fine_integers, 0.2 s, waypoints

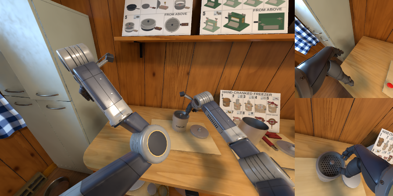R 721 -223 947, 19 20 -96, 89 -45 8, 32, tips 15 23 124, 24 70 125, 6 71 126, -10 42 60, -21 39 54. L 518 255 1138, 24 -23 -94, -59 -80 4, 96, tips 15 12 123, 21 -106 124, 4 -106 125, -13 -107 122, -28 -104 102. Base. Camera 126 8 1363, 88 8 -46, 9 -100 0
72092,-22257,94699,-25811,-16126,-4092,3242,1511,2289,12426,2447,6959,12515,591,7103,12574,-988,4153,5961,-2140,3930,5397,51802,25538,113792,28179,-9173,4488,9600,1501,1198,12309,2112,-10564,12424,396,-10618,12530,-1257,-10691,12154,-2815,-10437,10222,0,0,0

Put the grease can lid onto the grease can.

70931,-25655,93869,-25927,-14421,-5705,3376,1520,2185,12424,2349,7128,12516,588,7167,12573,-988,4053,6262,-2133,3887,5583,51806,25489,113777,28185,-9173,4486,9600,1500,1195,12310,2112,-10562,12425,396,-10616,12531,-1257,-10692,12153,-2815,-10436,10223,-6,-6,3
